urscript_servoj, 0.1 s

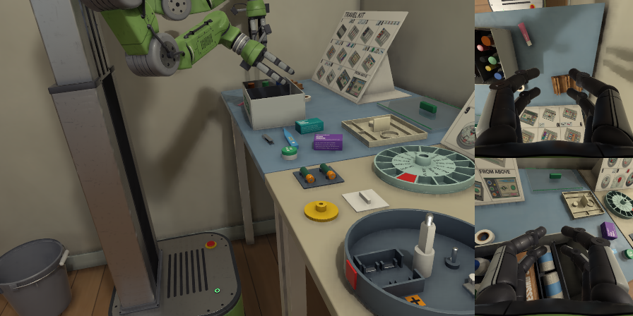R joints -54 -21 37 87 93 110 -65, 451 -26 930, 71 -36 -60, -31 -93 20, 22, tips 18 -19 147, 18 19 146, -18 19 147, -18 -20 147. L joints 15 -30 88 56 62 -150 -47, 440 291 995, 0 -1 -100, 8 100 -1, 45, tips 19 30 147, 18 -30 146, -18 -31 146, -18 31 147. Torso joints 777. Base. Camera 167 -1030 1147, 10 91 -41, 98 -16 -11
servoj([-0.9380, -0.3727, 0.6432, 1.5106, 1.6199, 1.9127, -1.1281]) # right
rq_move(210) # right
set_thumb([0.018, -0.019, 0.147]) # right
set_index([0.018, 0.019, 0.146]) # right
set_middle([-0.018, 0.019, 0.147]) # right
set_ring([-0.018, -0.020, 0.147]) # right
servoj([0.2560, -0.5278, 1.5357, 0.9729, 1.0864, -2.6212, -0.8264]) # left
rq_move(165) # left
set_thumb([0.019, 0.030, 0.147]) # left
set_index([0.018, -0.030, 0.146]) # left
set_middle([-0.018, -0.031, 0.146]) # left
set_ring([-0.018, 0.031, 0.147]) # left
set_torso([0.777])
set_base([0.000, 0.000, 0.0000])

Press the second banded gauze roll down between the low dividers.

servoj([-0.9379, -0.3642, 0.6203, 1.4964, 1.6347, 1.8850, -1.0916]) # right
rq_move(228) # right
set_thumb([0.018, -0.014, 0.147]) # right
set_index([0.018, 0.014, 0.146]) # right
set_middle([-0.018, 0.013, 0.147]) # right
set_ring([-0.018, -0.015, 0.147]) # right
set_thumb([0.019, 0.031, 0.147]) # left
